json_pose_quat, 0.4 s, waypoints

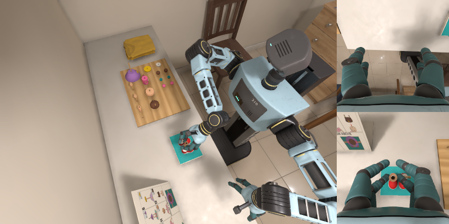R 491 63 175, 62 -1 -79, -2 -100 0, 12, tips 19 -14 131, 19 14 131, -19 15 131, -19 -14 131. L 377 362 211, 0 0 -100, 0 -100 0, 112, tips 19 66 131, 19 -66 131, -19 -66 131, -19 66 131. Base. Camera 635 244 945, -16 -43 -89, -92 39 -2
{"right": {"position": [0.491, 0.063, 0.175], "rotation": [0.003, 0.945, -0.010, 0.327], "gripper": 0.012, "thumb": [0.019, -0.014, 0.131], "index": [0.019, 0.014, 0.131], "middle": [-0.019, 0.015, 0.131], "ring": [-0.019, -0.014, 0.131]}, "left": {"position": [0.377, 0.362, 0.211], "rotation": [0.000, 1.000, 0.000, -0.001], "gripper": 0.112, "thumb": [0.019, 0.066, 0.131], "index": [0.019, -0.066, 0.131], "middle": [-0.019, -0.066, 0.131], "ring": [-0.019, 0.066, 0.131]}, "base": [0.000, 0.000, 0.000]}

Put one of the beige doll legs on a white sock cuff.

{"right": {"position": [0.491, 0.063, 0.124], "middle": [-0.019, 0.004, 0.128], "ring": [-0.019, -0.005, 0.128]}}
